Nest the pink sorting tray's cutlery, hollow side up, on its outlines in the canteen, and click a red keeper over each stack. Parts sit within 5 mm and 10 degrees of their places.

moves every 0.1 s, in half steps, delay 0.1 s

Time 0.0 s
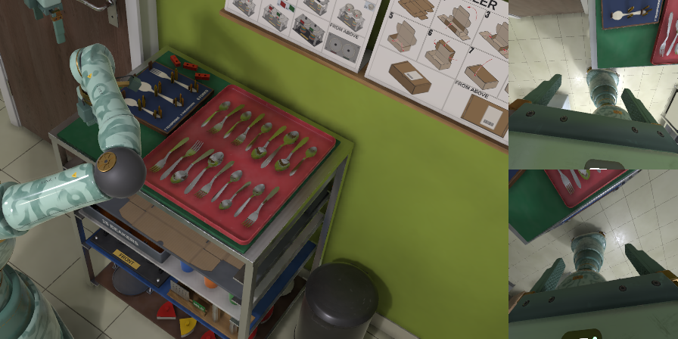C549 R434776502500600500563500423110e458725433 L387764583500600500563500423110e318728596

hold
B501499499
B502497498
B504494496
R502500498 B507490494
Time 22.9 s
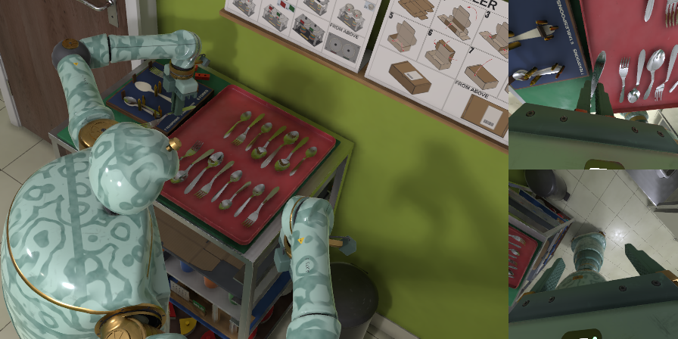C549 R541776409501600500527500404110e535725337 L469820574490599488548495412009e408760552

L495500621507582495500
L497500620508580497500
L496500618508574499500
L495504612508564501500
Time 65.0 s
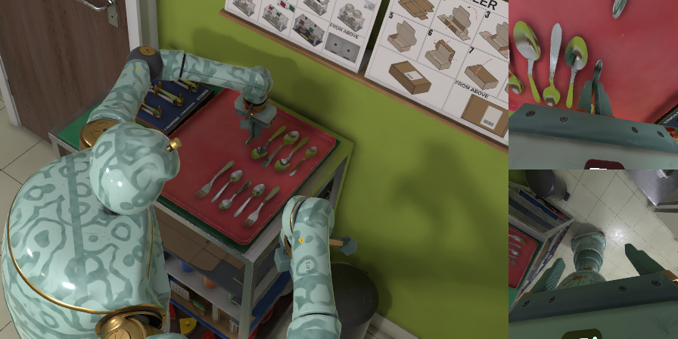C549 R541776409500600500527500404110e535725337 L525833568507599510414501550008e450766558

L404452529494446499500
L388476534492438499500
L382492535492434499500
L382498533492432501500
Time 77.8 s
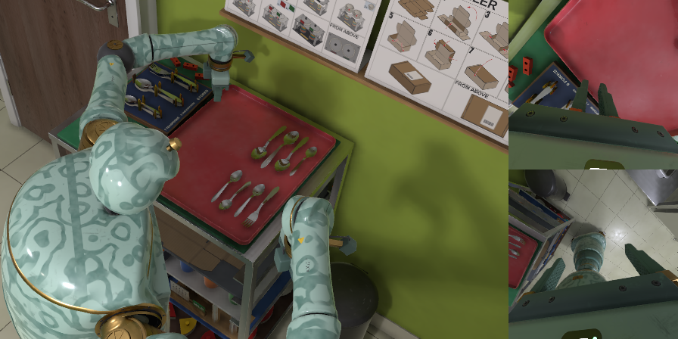C549 R541776409500600500527500404110e535725337 L500823591498600507518507402019e433764558

L607500429500432488500
L610502430500434490500
L606512435498440490500
L597532453499448492500
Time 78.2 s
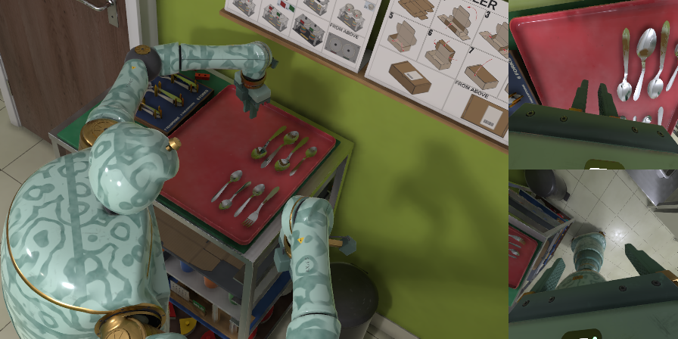C549 R541776409501600500527500404110e535725337 L525824575502600507564504423019e450766557

L580552472499458492500
L554552495501472494500
L526540512501486496500
L508522511500494498500
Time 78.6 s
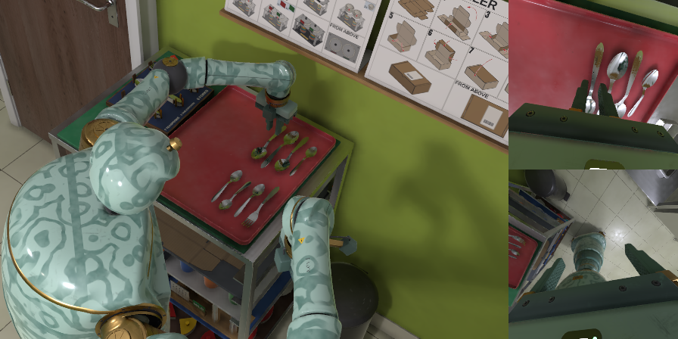C549 R541776409501600500527500404110e535725337 L540833571504600507582500443019e466771553

hold
L498500502
hold
hold
L501506506
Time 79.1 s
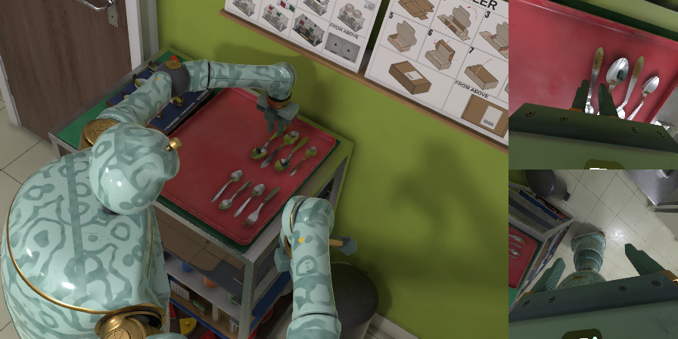C549 R541776409501600500527500404110e535725337 L541835572505600506583500445019e468772552

L504514510
L503520506
L500524502
L500518500
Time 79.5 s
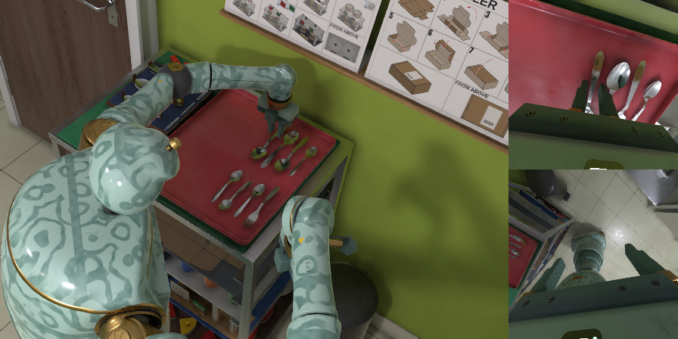C549 R541776409500600500527500404110e535725337 L542839573505600506583500445019e470774551

L498510500
hold
L500500500500500500488
hold
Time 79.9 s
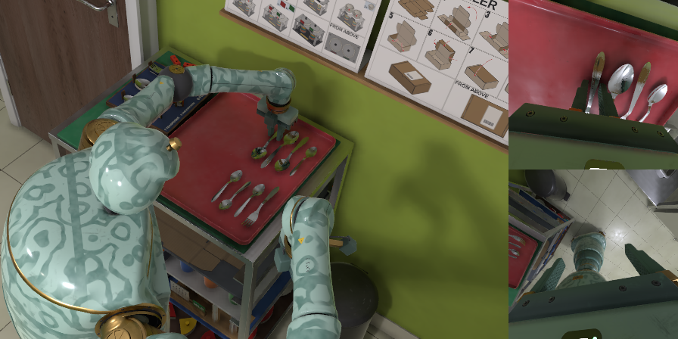C549 R541776409500600500527500404110e535725337 L542841573505600507583500444019e470775551

hold
hold
L498496498500500500496
L495478495
L490454490500502500500
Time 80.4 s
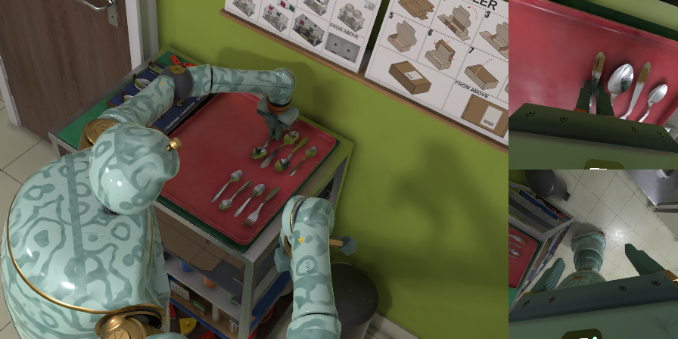C549 R541776409500600500527500404110e535725337 L541841573504600507583500444011e470774551

L473430484500514500500
L453418486498526500500
L427428513496540501500
L406452545496550501500
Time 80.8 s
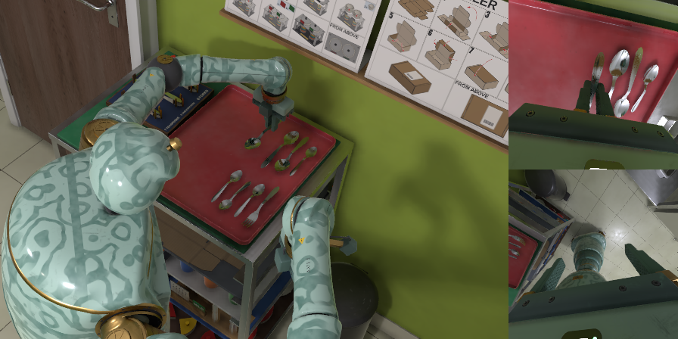C549 R541776409500600500527500404110e535725337 L536827571506600506577500436011e461769555

L395476563496558499500
L392492568498564498500
L387498564499568496500
L386498558499568496500
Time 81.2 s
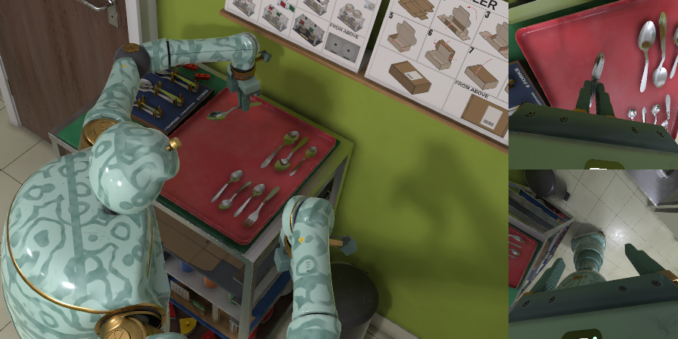C549 R541776409500600500527500404110e535725337 L514821582509600502543498410011e441765558

L383498553499568496500
L383498549501568494500
L380498547501564494500e424478485
L382498547503560493500e436488483
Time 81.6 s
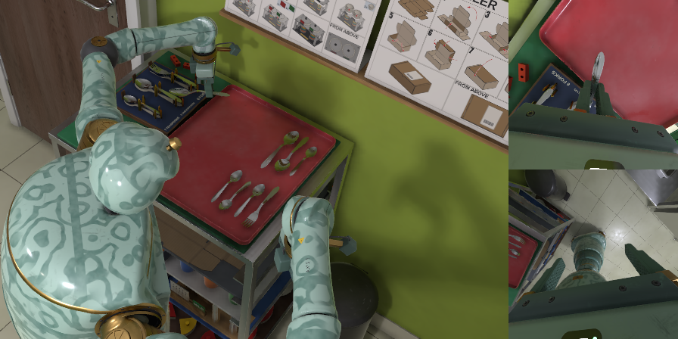C549 R541776409500600500527500404110e535725337 L488821594513599497492498400011e421760556

L388502544503552495500
L397508540501542496500
L424516529502530498500
L456520518502518498500
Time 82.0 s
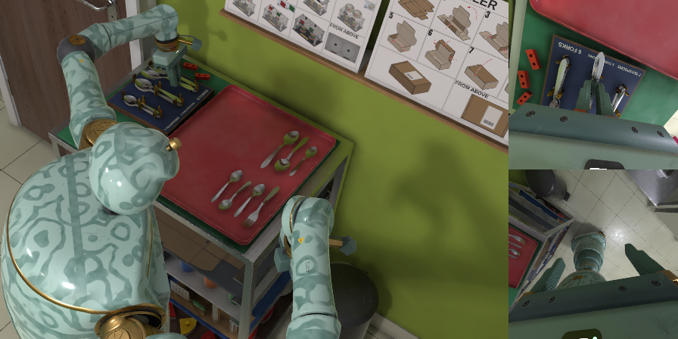C549 R541776409500600500527500404110e535725337 L464822604515599493455500411011e410758553

L481512507502508500500
hold
hold
hold
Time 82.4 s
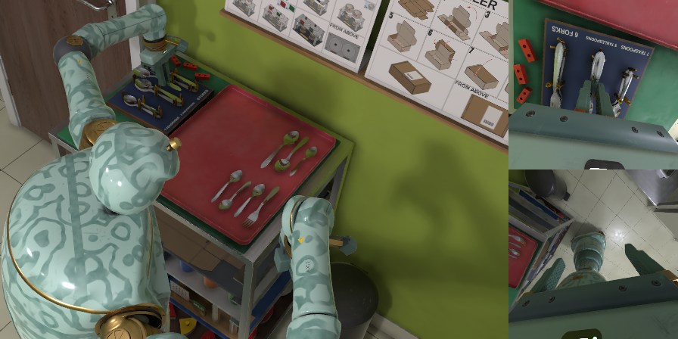C549 R541776409500600500527500404110e535725337 L458825607516598493448502415011e409758552

L500500500500502500500
hold
L500506500
L502516498498502500500
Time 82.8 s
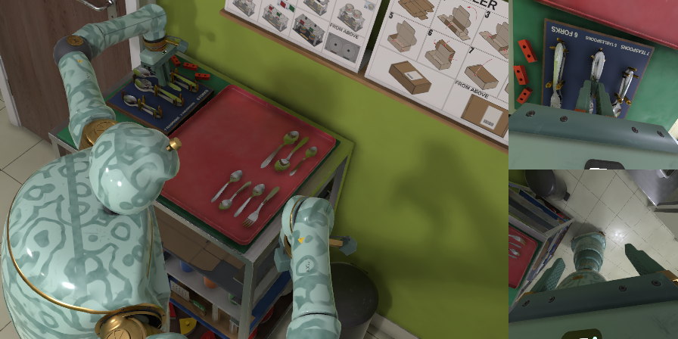C549 R541776409501600500527500404110e535725337 L458825607516598493447502415011e409758552

L502524498
L500526498
L500524500
L500524500
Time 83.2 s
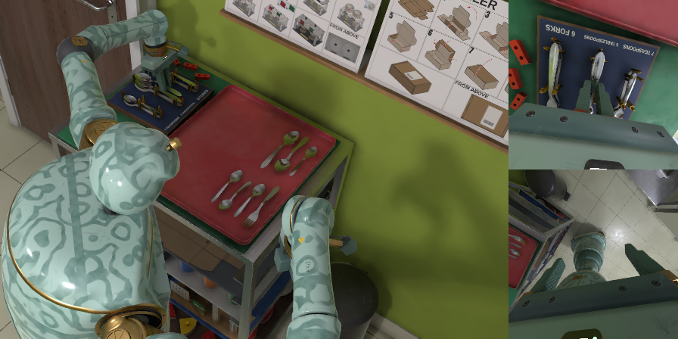C549 R541776409500600500527500404110e535725337 L458831606515598491446501416011e410759553

L500522498
L500514498
L500506500
L498504500
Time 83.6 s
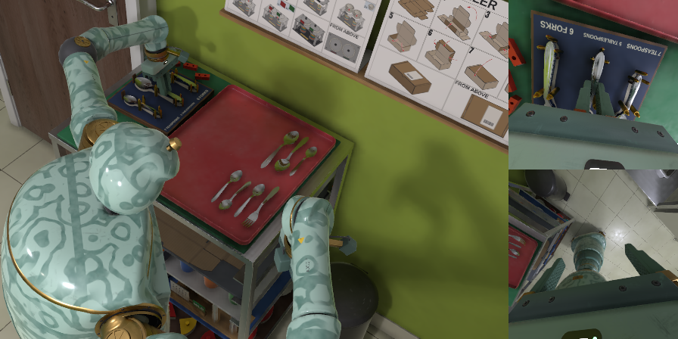C549 R541776409501600500527500404110e535725337 L458835606515598492447501416011e411759553

L498504500500500500510
L498502500500500500507
L500500500
hold
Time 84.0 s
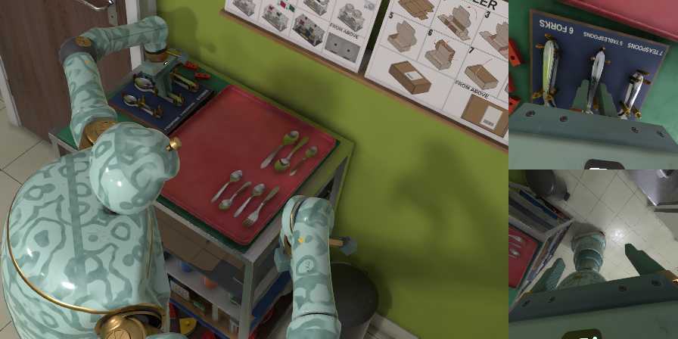C549 R541776409500600500527500404110e535725337 L458835607516598491446501416018e412759554

L500486498
L500466498
L507452484502506500500
L519448460504516499500
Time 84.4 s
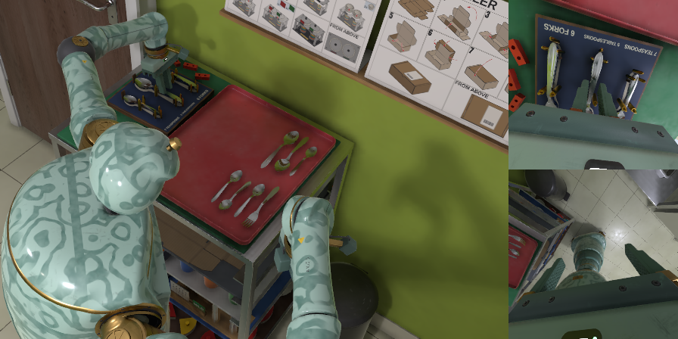C549 R541776409500600500527500404110e535725337 L458830606515598492446501416018e411759553

L535456431506530501500
L547476407510540500500e467490483
L555492395512548500500e473498486
L556498393512554500500e484502493
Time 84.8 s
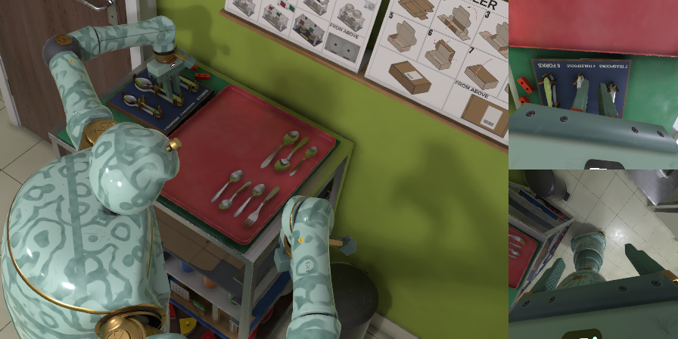C549 R541776409500600500527500404110e535725337 L467823589514599495427507432018e403756550

L556500391512558500500
L558500390513560502500
L558502390513562502500
L558502390513564504500
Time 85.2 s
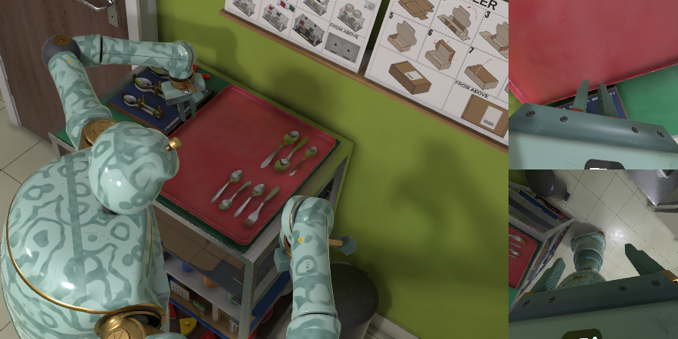C549 R541776409501600500527500404110e535725337 L479823565512599501405511471018e403756549

L556500391511562504500
L556500391511562504500
L556500391511558506500
L558504390509554507500
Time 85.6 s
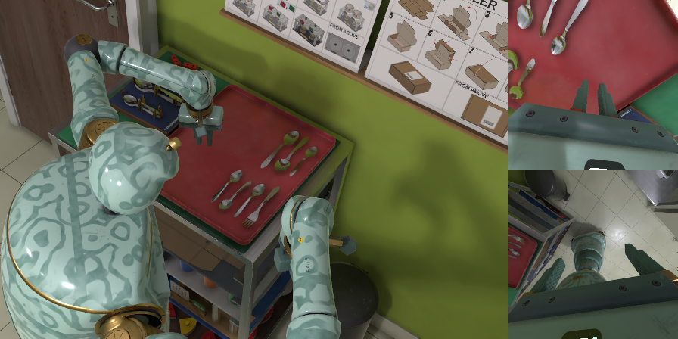C549 R541776409501600500527500404110e535725337 L492823541510599506402508519018e415758554

L554520399509548505500
L544544413507542505500e603536507
L530554440505532503500
L513548471502520502500
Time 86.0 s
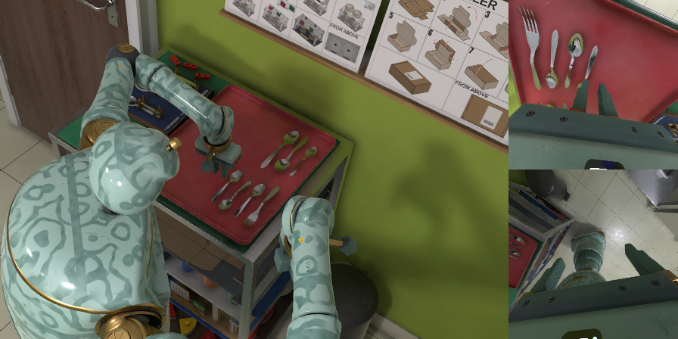C549 R541776409501600500527500404110e535725337 L503829521508599510415502552018e438766558

L503534491502510502500
L500514498
hold
hold
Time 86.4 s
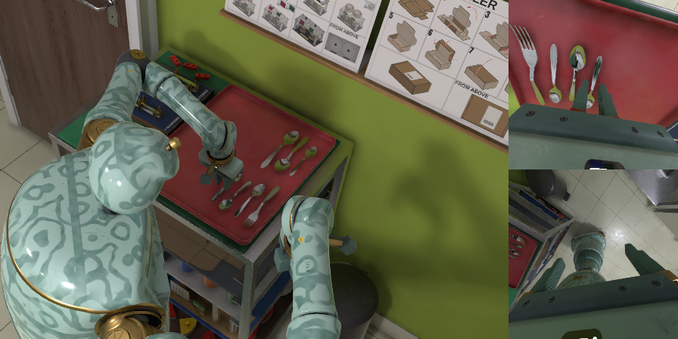C549 R541776409501600500527500404110e535725337 L504835519507599511419500558018e444770558

hold
L496508503
L497518505498498500500
L498522502
L498522500
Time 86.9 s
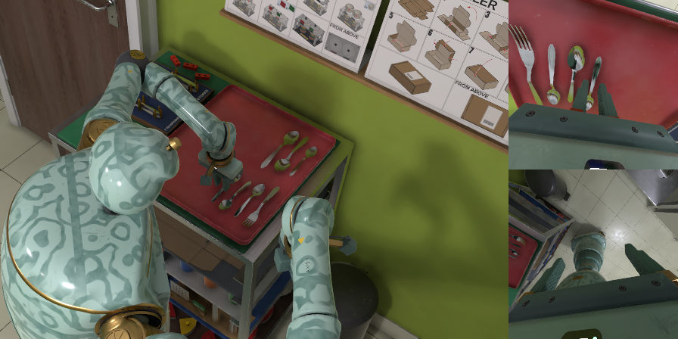C549 R541776409500600500527500404110e535725337 L503837519507599510418500557018e444770558

L500516500
L500508500
L500504500
L498502500500500498488
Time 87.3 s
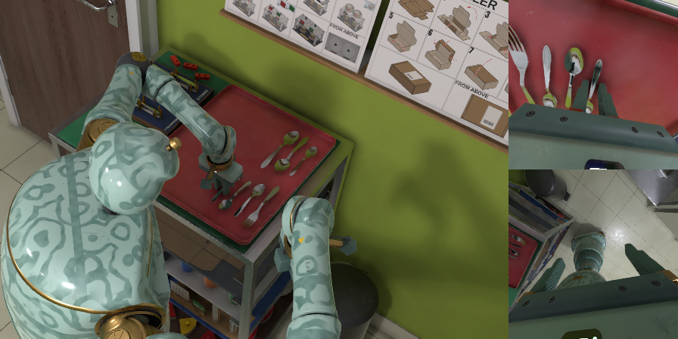C549 R541776409500600500527500404110e535725337 L504841519507599510418500557018e444772558

hold
hold
hold
hold
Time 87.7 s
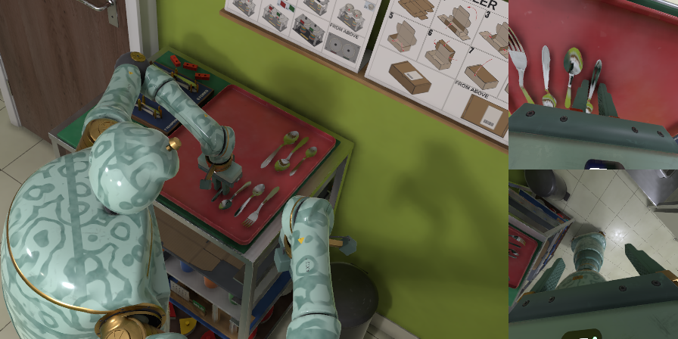C549 R541776409501600500527500404110e535725337 L503841519508599510418501557018e443772558

hold
L500496500
L500476498
L498452500500496500497
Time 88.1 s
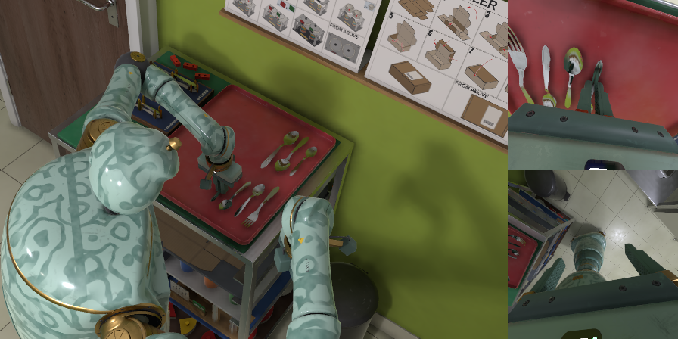C549 R541776409500600500527500404110e535725337 L503841519508599510418501557008e443772558

L489426516498482500500
L471414533496470501500
L448432562496456499500
L430462587494446499500
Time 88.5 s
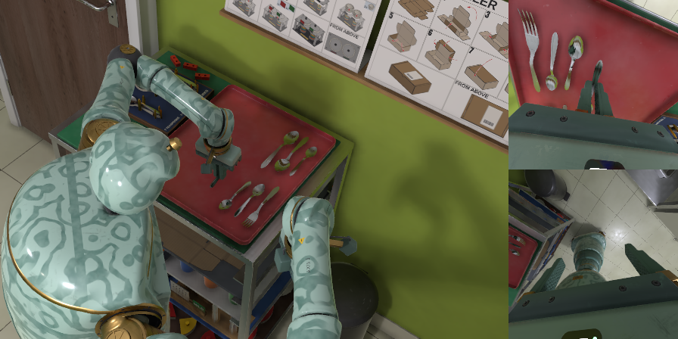C549 R541776409500600500527500404110e535725337 L500827523507599509412502547008e437766558

L420484599494438499500
L416494600494434499500e387472467
L416498600494432501500e404478464
L418500600494430501500e425480464
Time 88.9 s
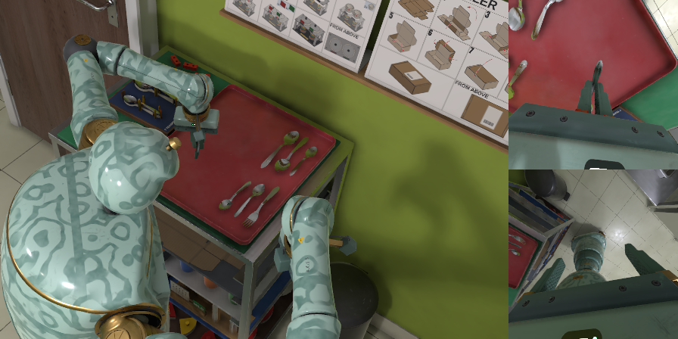C549 R541776409500600500527500404110e535725337 L484822543504600506400504503008e411758553

L416500600496428503500e442482468
L416500600496430503500e450486470
L418500600496434503500e466488478
L418500600499438504500e479490485
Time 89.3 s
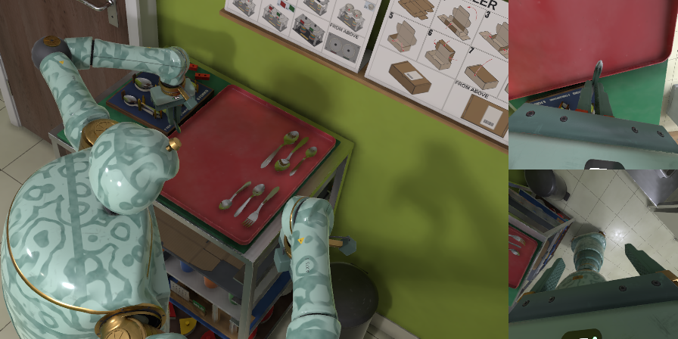C549 R541776409500600500527500404110e535725337 L466822565501600503413502450008e397754546

L421504595499446504500e488496492
L430508585500456502500
L450516562500470502500
L470520536501484504500
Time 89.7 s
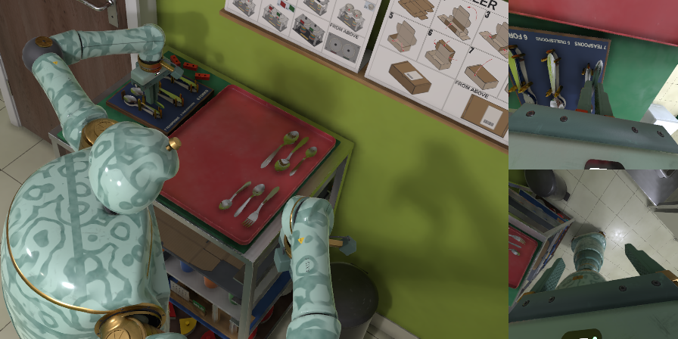C549 R541776409501600500527500404110e535725337 L449823586499600500441499419008e393753543

L489514516
L499504504
L500500500502500500500
hold
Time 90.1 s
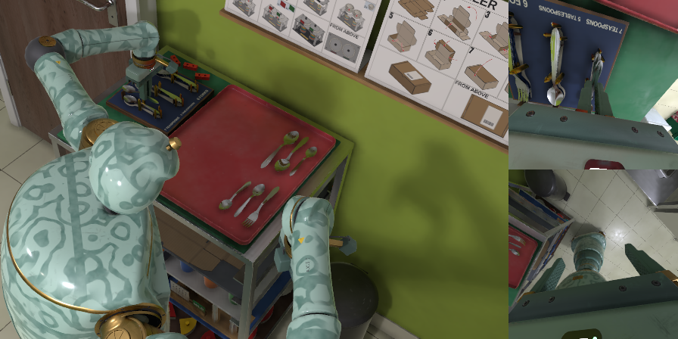C549 R541776409500600500527500404110e535725337 L445826591497600500447498415008e395753544

hold
hold
hold
L502500498
hold
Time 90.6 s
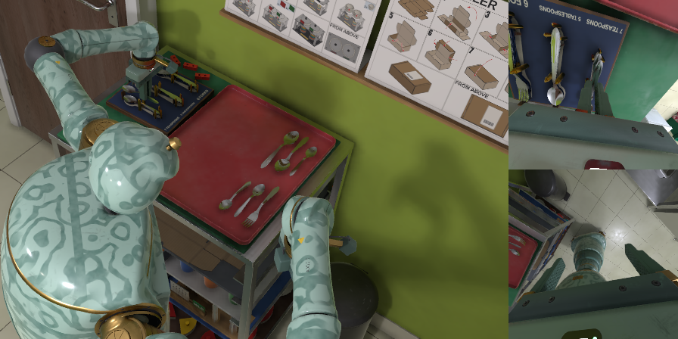C549 R541776409501600500527500404110e535725337 L445826591497600500448499415008e394753544

hold
hold
L502508498498498502500
L504518497
L502524500
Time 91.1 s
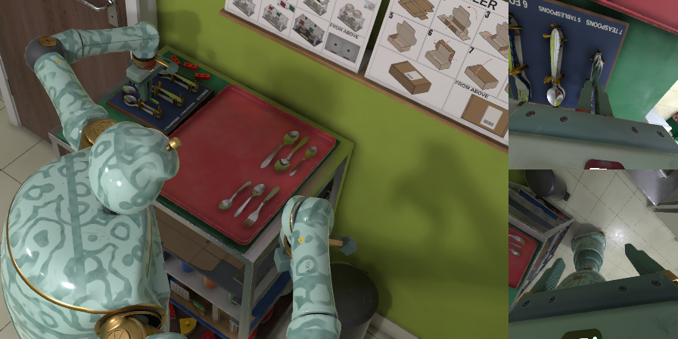C549 R541776409501600500527500404110e535725337 L445827591496600500448498415008e395753545

L500522500
L498522500
L500522500
L500516498
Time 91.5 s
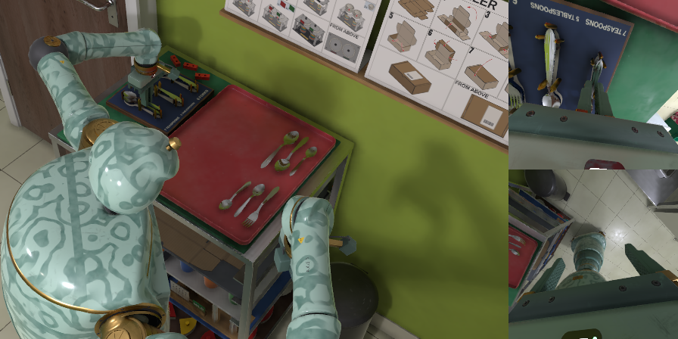C549 R541776409501600500527500404110e535725337 L445833591496600500448498414008e397754546

L500508498
L498504500
L500502500500500500511
hold
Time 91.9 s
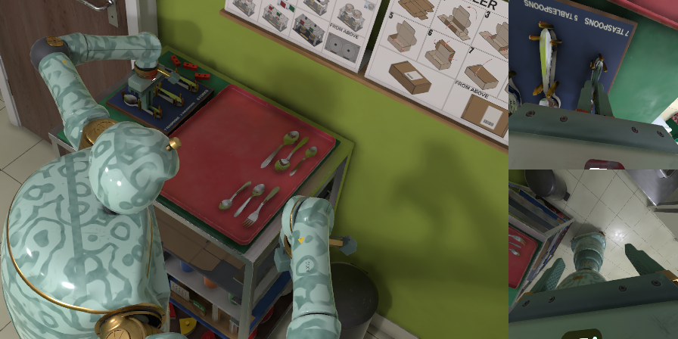C549 R541776409501600500527500404110e535725337 L446835591496600500448498414008e397755546

hold
hold
L498496500
L498478500e493502495
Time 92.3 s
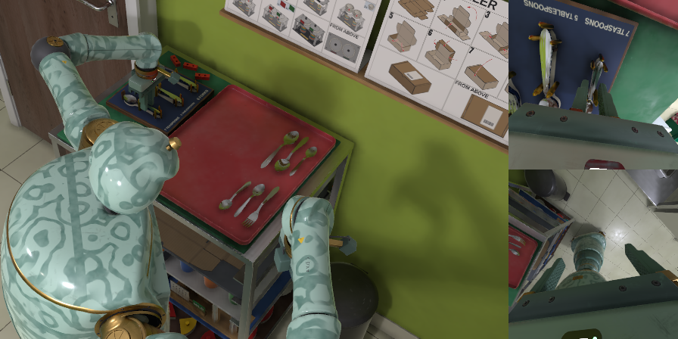C549 R541776409500600500527500404110e535725337 L446835591496600500448498414019e397755546

L504458497e491498493
L530446487500512500500e500496500
L559448478500524498500
L590468466502536498500
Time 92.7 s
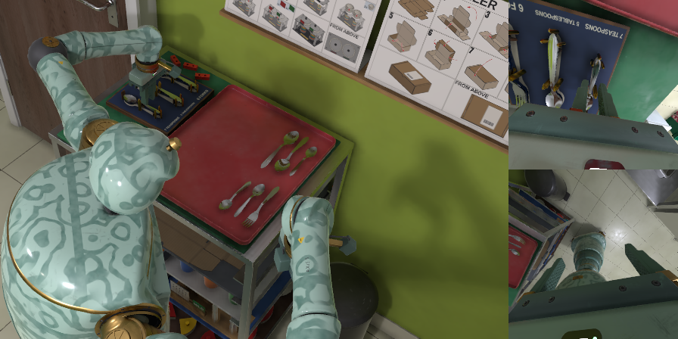C549 R541776409501600500527500404110e535725337 L448827590496600500445498416019e396754545

L609488459502546498500
L616496457502552498500
L616498455502558498500
L616500455502562498500
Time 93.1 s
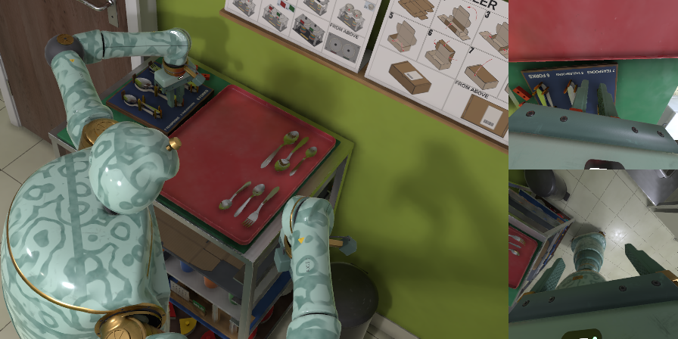C549 R541776409501600500527500404110e535725337 L474823580499600503417500444019e410757553

L616500455504564497500
L618500455504564497500
L616500455506564497500
L616500455506564497500
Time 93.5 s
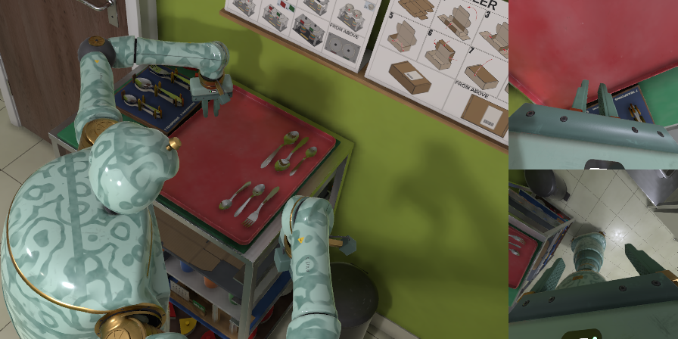C549 R541776409501600500527500404110e535725337 L496823572501600505401502484019e425761557

L616500455506562499500
L616502455506558499500e603518494
L612506456506554499500e601516486
L599526461506546499500e592518482
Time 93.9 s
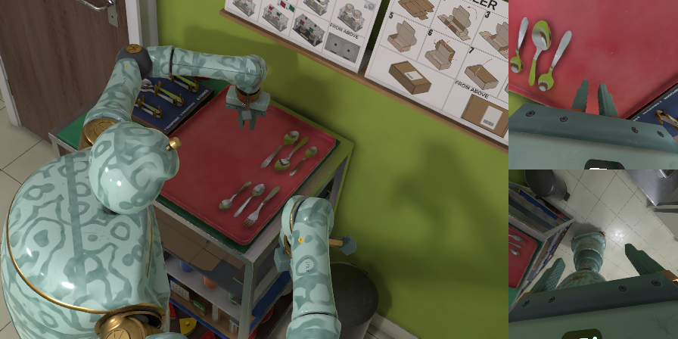C549 R541776409501600500527500404110e535725337 L522823562505600508405502531019e447767558

L582546468506538499500e577526478
L550550481504526499500
L517544493502514500500
L500526500
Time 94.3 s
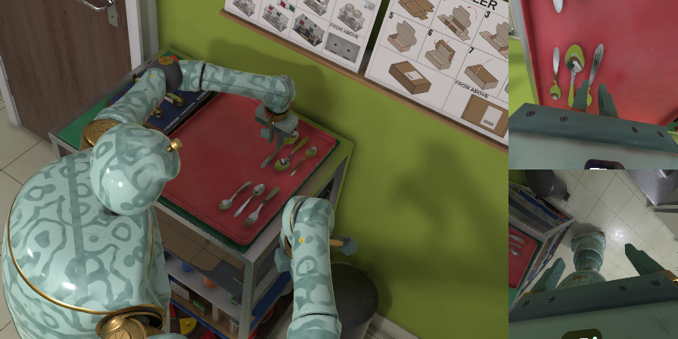C549 R541776409500600500527500404110e535725337 L541831555507599510418500558019e464772554

hold
hold
hold
hold
